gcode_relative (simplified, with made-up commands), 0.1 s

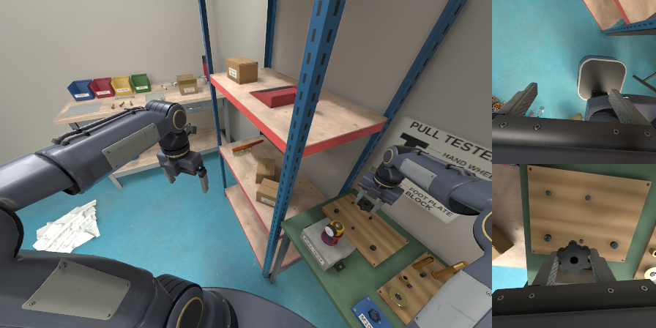R 553 -275 132, 0 0 -100, -56 -83 0, 47. L 331 314 267, 0 0 -100, 0 -100 0, 110. Base. Camera 52 27 666, 71 24 -66, 33 -95 0

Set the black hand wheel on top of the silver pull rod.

T1 G91 G1 X-10.9 Y8.8 Z14.9 A0.0 B0.1 C4.4 S38.4
